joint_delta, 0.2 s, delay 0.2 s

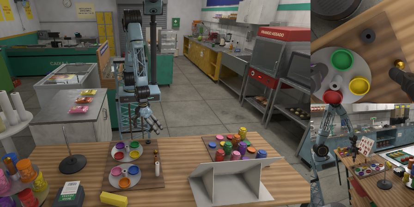R joints -7 20 2 139 -3 21 -45, 469 59 163, 0 -1 -100, 56 83 -1, 96, tips 0 -66 176, 30 124 157, 0 53 178, -30 124 157. Torso joints 649. Base. Camera 1556 -8 899, -89 12 -45, 14 99 0

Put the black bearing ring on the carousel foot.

R468516501529505456538472t500514500i500499501m500485500r500499501 B500500500
